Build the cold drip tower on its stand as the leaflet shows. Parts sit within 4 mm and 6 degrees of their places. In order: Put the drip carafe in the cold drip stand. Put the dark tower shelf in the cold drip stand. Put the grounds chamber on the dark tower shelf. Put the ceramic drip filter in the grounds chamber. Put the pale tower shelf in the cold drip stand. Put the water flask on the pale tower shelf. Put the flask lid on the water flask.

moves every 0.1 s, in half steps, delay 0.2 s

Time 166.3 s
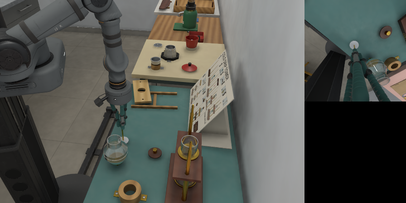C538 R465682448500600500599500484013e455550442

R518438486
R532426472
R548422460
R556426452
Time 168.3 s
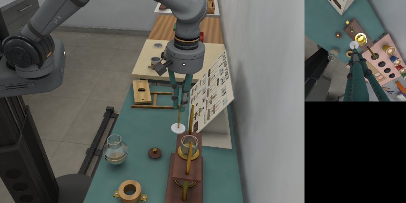C538 R523620399499600500599501483013e468532405

R510516490
R502506498
R500502502500500500500
hold
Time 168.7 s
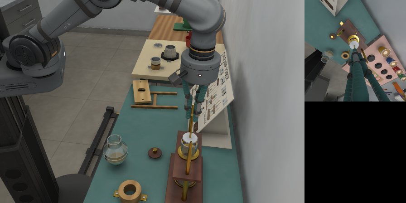C538 R528624394500600500599500483013e472535404

hold
R500506500
R500512500
R500520500
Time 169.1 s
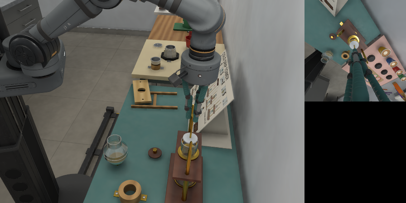C538 R528625394500600500599500483013e472536404

R500524500
R500534500
R500542500
R500550500
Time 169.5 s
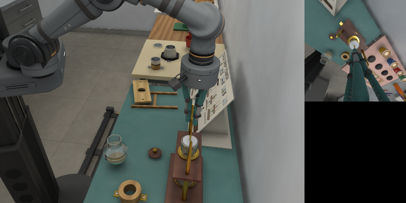C538 R528630395499600500599500483013e473538404

R500556500
R500556502
R500552500
R500542500
